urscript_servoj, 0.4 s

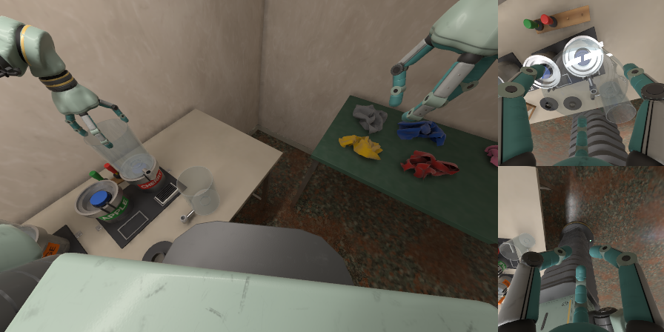R joints 126 50 -87 109 -112 142 -25, 383 -250 1353, 0 0 -100, -82 -58 0, 32, tips 0 -24 147, 21 12 146, -21 12 146. L joints 120 69 -119 84 -115 112 -44, 457 516 1155, -4 -1 -100, 94 -35 -3, 123, tips 0 75 146, 59 -31 147, -59 -31 148. Torso joints 502. Base. Camera 99 9 1528, 58 6 -81, 10 -100 0
servoj([2.1955, 0.8664, -1.5136, 1.9002, -1.9568, 2.4742, -0.4324]) # right
rq_move(198) # right
set_thumb([0.000, -0.024, 0.147]) # right
set_index([0.021, 0.012, 0.146]) # right
set_middle([-0.021, 0.012, 0.146]) # right
servoj([2.0861, 1.2062, -2.0798, 1.4743, -2.0129, 1.9470, -0.7691]) # left
rq_move(34) # left
set_thumb([0.000, 0.075, 0.146]) # left
set_index([0.059, -0.031, 0.147]) # left
set_middle([-0.059, -0.031, 0.148]) # left
set_torso([0.502])
set_base([0.000, 0.000, 0.0000])

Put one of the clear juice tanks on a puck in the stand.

servoj([2.1956, 0.8673, -1.5135, 1.9009, -1.9567, 2.4742, -0.4326]) # right
set_index([0.021, 0.012, 0.147]) # right
set_middle([-0.020, 0.013, 0.146]) # right
servoj([2.0536, 1.2144, -2.0708, 1.4792, -2.0022, 1.9126, -0.7525]) # left
rq_move(62) # left
set_thumb([0.000, 0.051, 0.149]) # left
set_index([0.046, -0.015, 0.148]) # left
set_middle([-0.045, -0.015, 0.149]) # left
set_base([0.000, 0.000, -0.0003])
